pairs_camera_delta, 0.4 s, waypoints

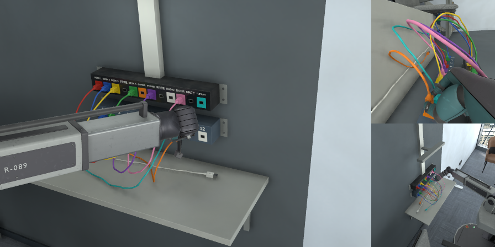R -30 44 1384, 37 28 88, -89 -17 43, 0, tips 18 36 122, 16 61 122, 7 32 69, -8 29 63, -17 31 56. Base. Camera 820, -5 -89 -46

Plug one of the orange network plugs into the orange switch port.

position x=+2 y=-3 z=+4 rotation rx=-0.8 ry=-1.0 rz=-2.8 grip=+1 thumb thumb_x=+0 thumb_y=+18 thumb_z=-7 index index_x=+3 index_y=-14 index_z=-4 middle middle_x=+0 middle_y=+1 middle_z=+1 ring ring_x=+0 ring_y=+0 ring_z=+0 little little_x=+1 little_y=+0 little_z=+0 | base forward=+0 left=+0 turn_left=+0.0
